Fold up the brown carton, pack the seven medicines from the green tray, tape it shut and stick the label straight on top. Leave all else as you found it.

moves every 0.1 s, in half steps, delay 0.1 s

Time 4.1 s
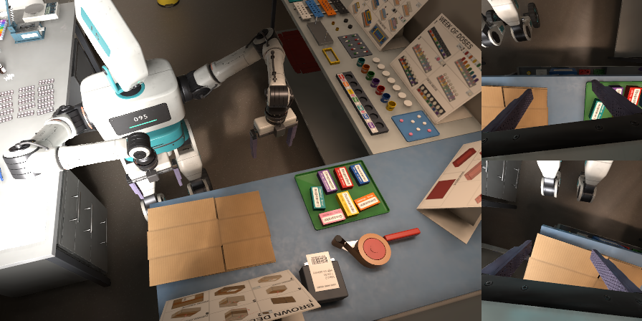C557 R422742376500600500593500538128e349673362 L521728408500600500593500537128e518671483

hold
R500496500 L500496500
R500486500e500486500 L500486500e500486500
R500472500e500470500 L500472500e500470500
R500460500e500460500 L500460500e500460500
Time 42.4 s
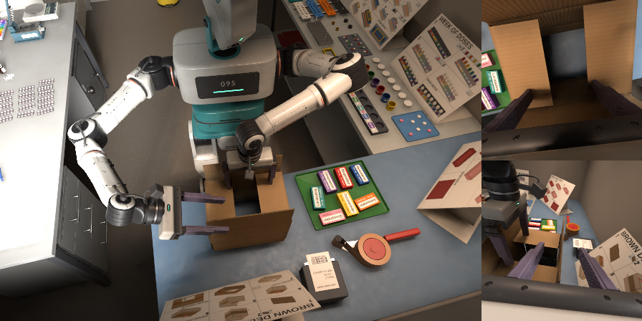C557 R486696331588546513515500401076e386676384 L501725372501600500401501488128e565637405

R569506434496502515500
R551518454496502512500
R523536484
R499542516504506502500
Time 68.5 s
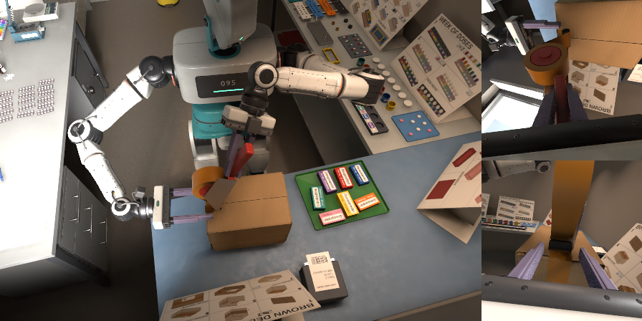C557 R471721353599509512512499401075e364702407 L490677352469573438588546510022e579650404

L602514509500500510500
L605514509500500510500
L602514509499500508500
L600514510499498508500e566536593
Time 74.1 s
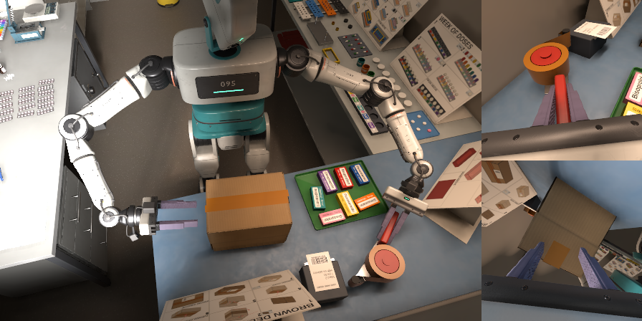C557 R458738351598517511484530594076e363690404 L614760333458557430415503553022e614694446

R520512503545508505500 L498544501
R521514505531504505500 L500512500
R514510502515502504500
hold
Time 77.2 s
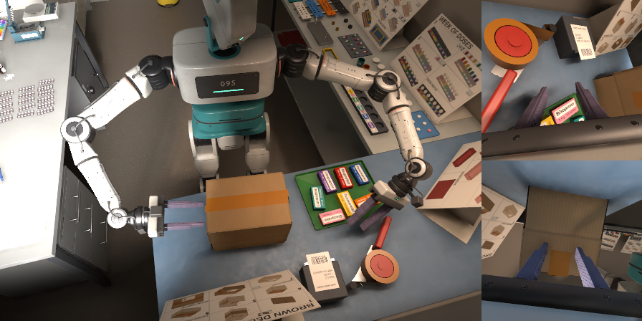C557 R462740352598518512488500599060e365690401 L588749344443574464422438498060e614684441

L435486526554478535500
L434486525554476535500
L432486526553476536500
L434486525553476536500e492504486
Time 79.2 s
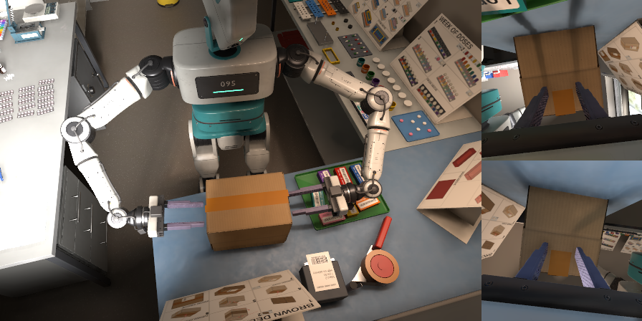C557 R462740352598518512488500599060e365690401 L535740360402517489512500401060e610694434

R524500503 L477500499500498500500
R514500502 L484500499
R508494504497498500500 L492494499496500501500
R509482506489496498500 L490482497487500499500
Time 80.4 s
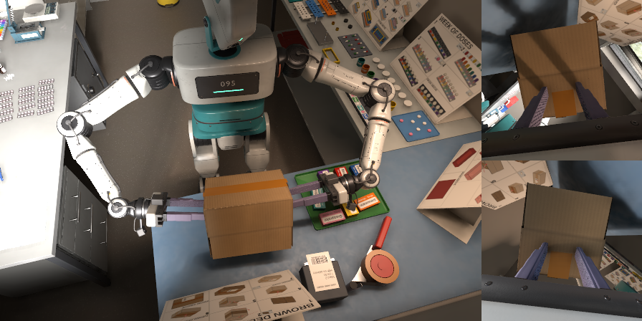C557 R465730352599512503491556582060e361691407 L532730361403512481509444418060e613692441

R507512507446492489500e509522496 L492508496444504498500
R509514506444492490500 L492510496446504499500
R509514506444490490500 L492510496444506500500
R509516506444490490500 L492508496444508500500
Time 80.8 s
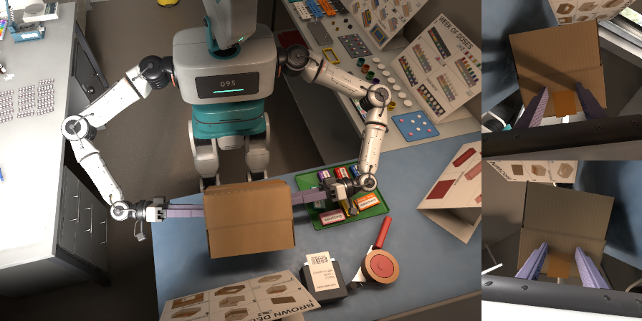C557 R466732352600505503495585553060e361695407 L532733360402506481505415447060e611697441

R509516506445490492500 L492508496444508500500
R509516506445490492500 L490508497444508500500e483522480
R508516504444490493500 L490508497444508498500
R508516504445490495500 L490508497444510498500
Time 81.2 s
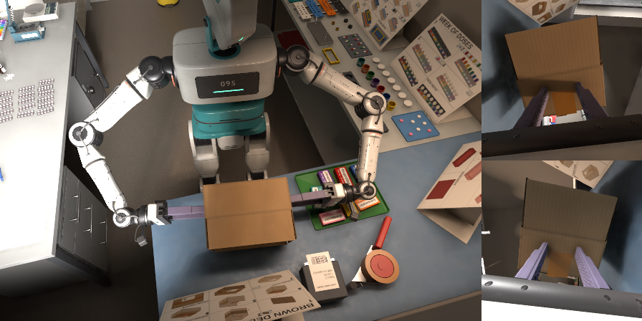C557 R466735352600499508500599515060e365702406 L532736360401502487500401485060e608703437

R506516505444490498500 L490508500444510498500
R505516504444490498500 L492508499443510496500
R505516504444490498500e515504487 L492508499445510495500
R507516503444490500500 L492508499445512495500
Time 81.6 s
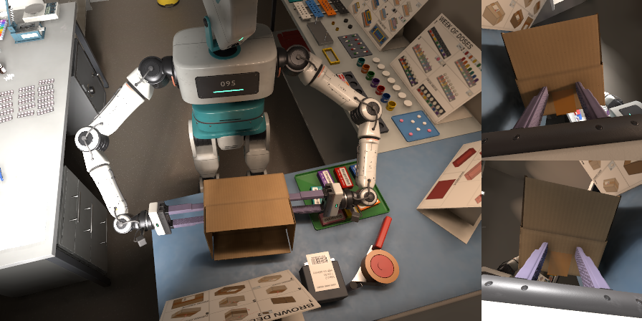C557 R466738352599500514504596474060e369706404 L532739359400503493495404526060e605706433

R507514503444492500500 L493506500444510493500
R507512503444492500500 L491504501445510492500
R507512503445494502500 L490504503445510492500
R506512501445496502500 L490506503445510492500
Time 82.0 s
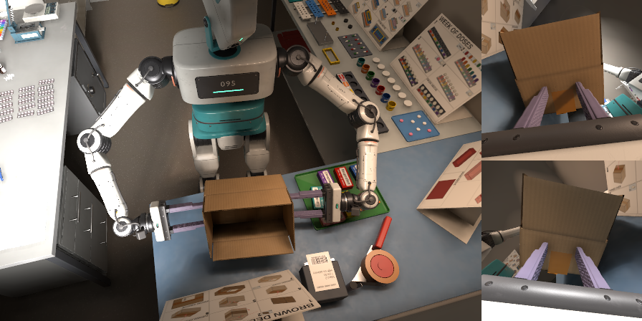C557 R465740352598506519508577437060e371707402 L532741359400509497491422562060e603708431

R506516501444496500500 L490510503445508492500
R507518500444498500500 L490514503445508492500e500502503
R507524500444500500500 L490520503444506493500e501504504
R507530500446500499500 L491524504444506493500e499512508
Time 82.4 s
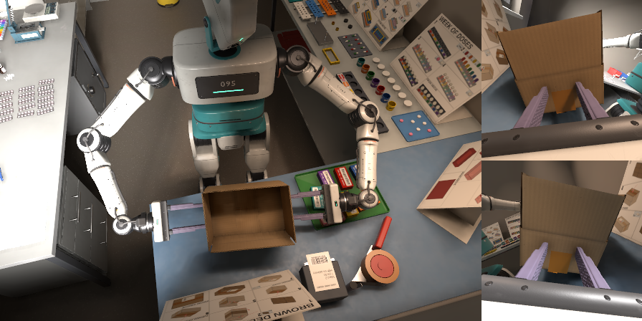C557 R465744352598513517510546412060e370708404 L532744358401515495489454588060e603708432

R507534500447500498500 L489530505448506493500
R508540501452500497500 L491536504454504493500
R507538500462502498500 L489536505460504496500
R507532500472502498500 L491532504472504498500
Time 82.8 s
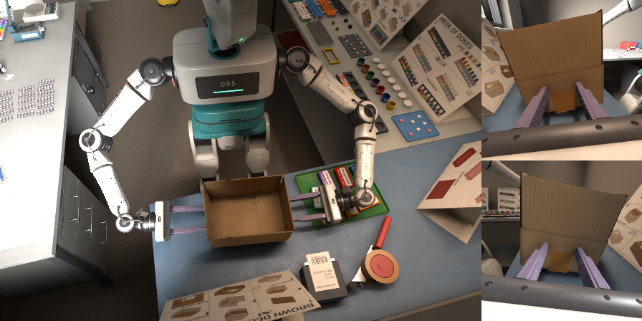C557 R465752353598517513511510401060e369711407 L533752359402518490488489599060e603711435

R506522498484502499500 L491524504484504499500
R508514497494502499500 L490512503493504500500
R508506497 L491506504
L489502505
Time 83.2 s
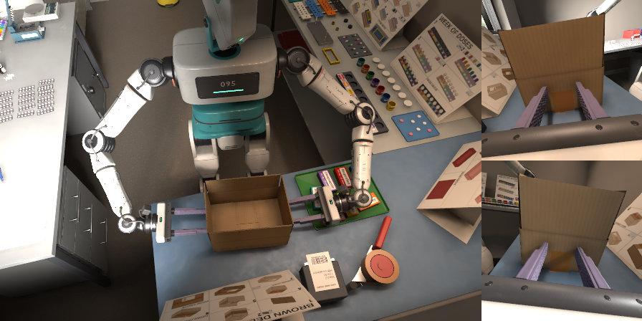C557 R465756352598517511511500401060e370714408 L532756358402518488488500599060e602714435

hold
hold
R493494500500502500516 L514486510501504494540
R481482501499502498500e483484507 L539476517503504483540
R481460508500502493500e476480515 L562478522506500467540
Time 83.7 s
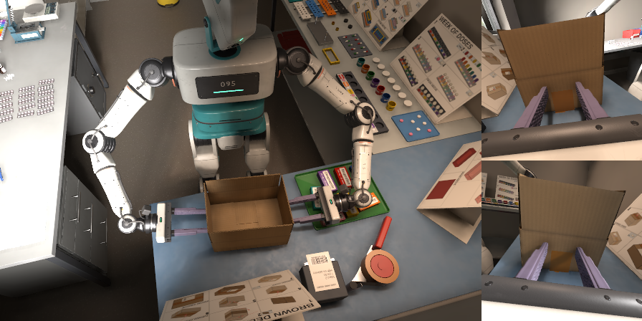C557 R465755352598517511511500401060e370714408 L533755359402519489489499599060e603713436

R489442515501502487500e474482518 L569486532510498451540
R492434520502500486500 L579490539512496440520
R494432519502500486500 L584492543511494436500
R494434519501500484500 L588492545513494435500
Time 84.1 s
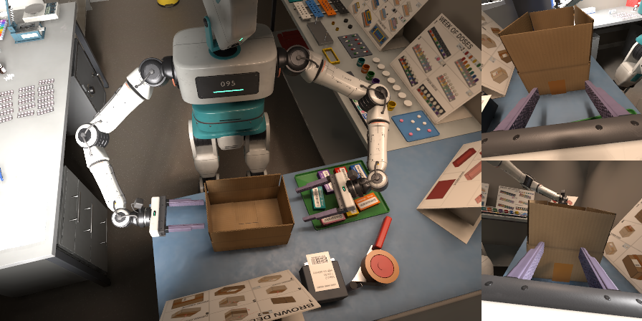C557 R462744355599509510510500401076e365710411 L548751366415551489486498599100e613697445

R495438518502500486500 L588490548514496436500
R498460511501500492500 L591488549513496435500
L592488547513494435500
L590486544512494438500
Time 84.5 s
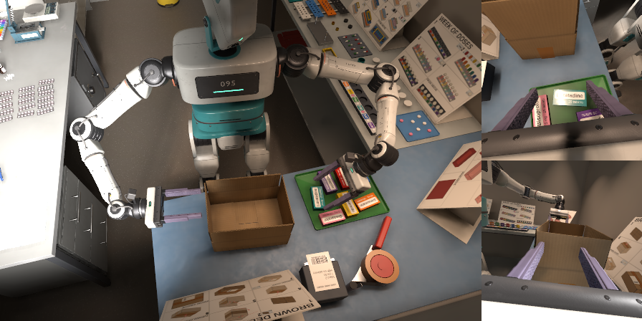C557 R461732359600501510510500400076e361707415 L568749376450586492481498598105e617685454

L584486539513494442500
L571486535511496450500
L554488528509498461500
L530494515505498479500
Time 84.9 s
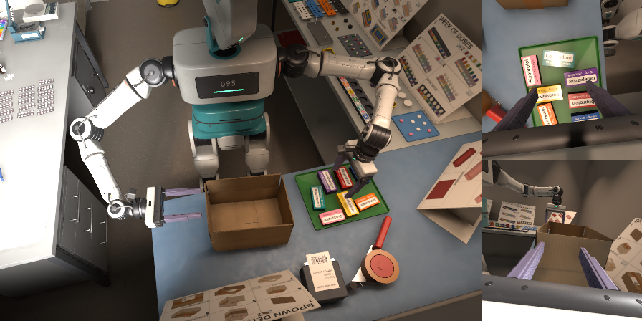C557 R461732359600500510510500400076e361707415 L586746384491600498476500597105e618682456

L511498505503500493500
L501500502
hold
hold
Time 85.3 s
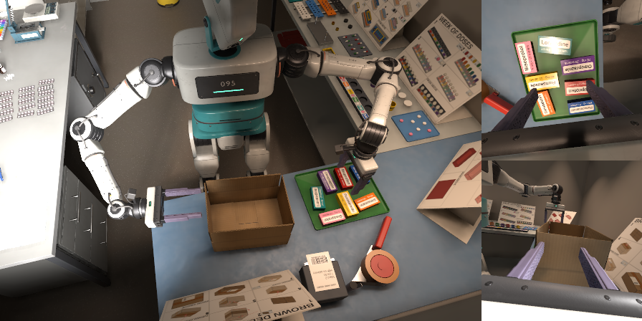C557 R461732359600500510510500400076e361707415 L590745386500600500475500597105e618681456

hold
L500502500
L500504500
hold
hold
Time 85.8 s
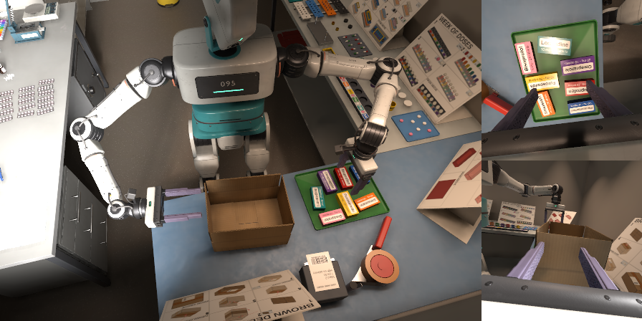C557 R461732359600500510510500400076e361707415 L590745386500600500475500597105e618682456

hold
L520510518500500500497
L541520537
L552524546
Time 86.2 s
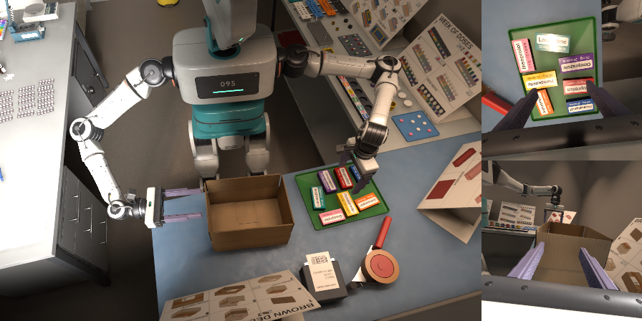C557 R461732359600500510510500400076e361707415 L593747389500600500475500597105e618681458

L556526548
L557526550
L556526548
L550524543
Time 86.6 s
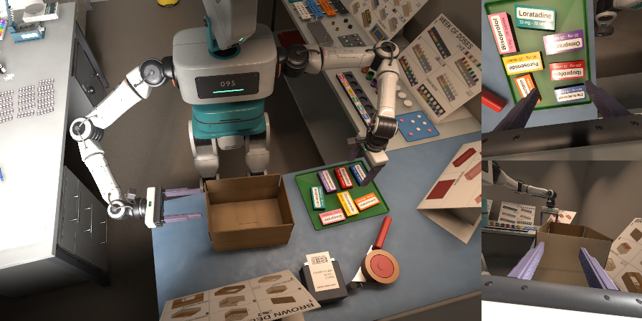C557 R461732359600500510510500400076e361707415 L605752399500600500475500597102e619677471

L541518534
L525510522
hold
hold
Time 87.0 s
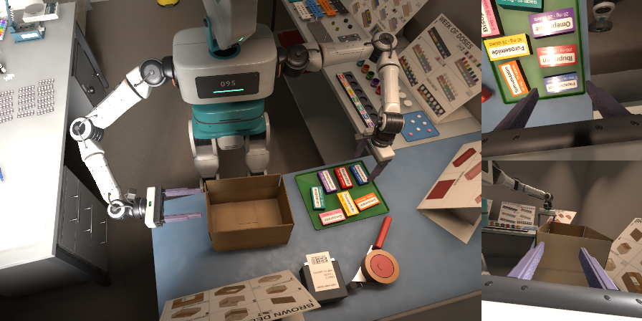C557 R461732359600500510510500400076e361707415 L612756406500600500475500597102e618674479

hold
hold
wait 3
L500516497500498500500
L500532497500496500500
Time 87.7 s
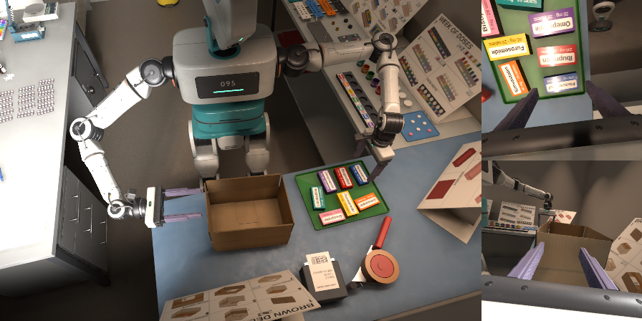C557 R461732359600500510510500400076e361707415 L612756405500600500475500597102e618674479

L500542500500496500500
L500544500
R498500501 L500538500
L500530500
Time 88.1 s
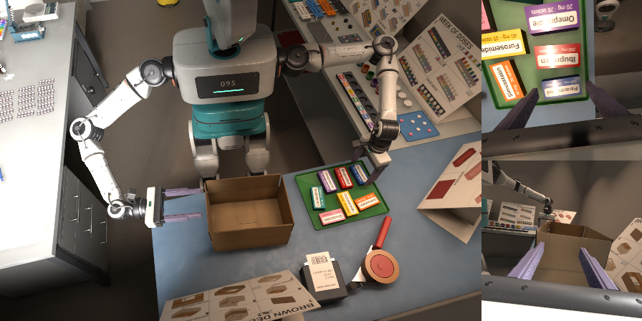C557 R461732359600500510510500400076e361707415 L612765405500600500473500596102e618675477

L500518500
hold
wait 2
L500500500500500500497
hold
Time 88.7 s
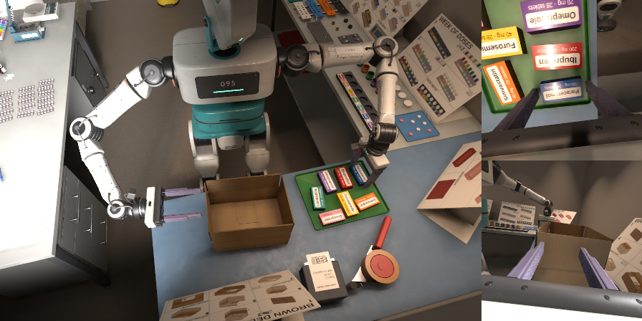C557 R461732359600500510510500400076e361707415 L612768405500600500473500596102e618676476

hold
L500500500500500500497
hold
L500500500500500500497
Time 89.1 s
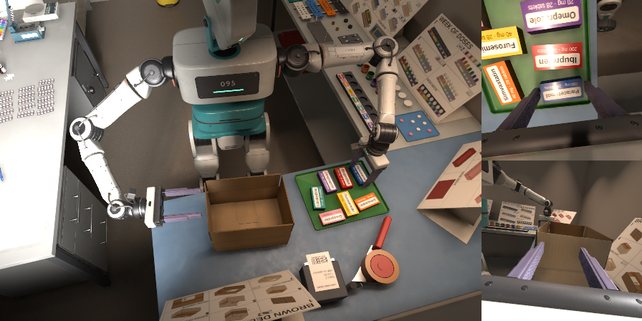C557 R461732359600500510510500400076e361707415 L612768405500600500473500596096e618676476

hold
L500500500500500500497
hold
L500498500500500500497
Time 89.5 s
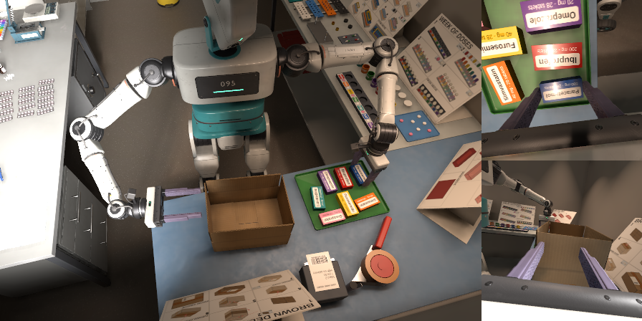C557 R461732359600500510510500400076e361707415 L612768405500600500473500596090e618676476

hold
L500500500500500500497
hold
hold
L500482500
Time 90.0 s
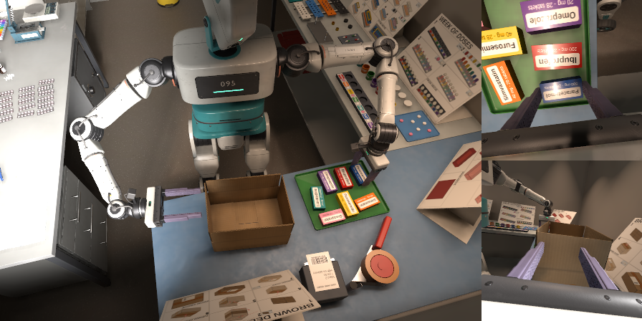C557 R461732359600500510510500400076e361707415 L612768405500600500473500596087e618676476

L500452500
L487428495
L464416487500502500500
L438416475
